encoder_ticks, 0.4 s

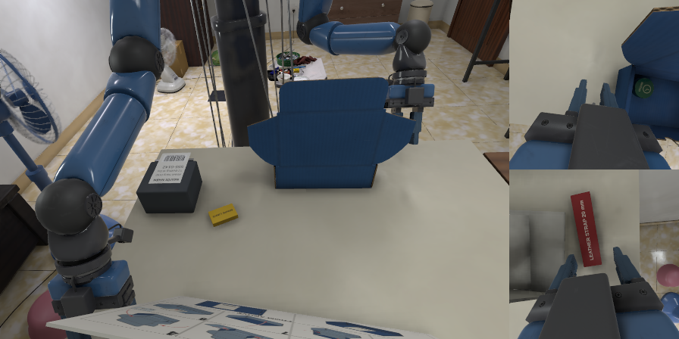R joints 18 31 52 3 -58 -8, 676 -401 846, 42 -9 -90, -20 -98 0, 70. L joints 20 -15 118 19 -78 -37, 436 265 897, 49 -17 -86, -31 -95 1, 28. Torso joints 750. Base. Camera 908 -182 1323, -74 13 -65, 24 97 -8
2257,2401,2642,2087,1386,1957,70,2270,1881,3385,2267,1157,1622,28,750,0,0,2048

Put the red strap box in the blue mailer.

2253,2470,2461,2090,1498,1953,70,2270,1881,3385,2267,1157,1622,28,750,0,0,2048
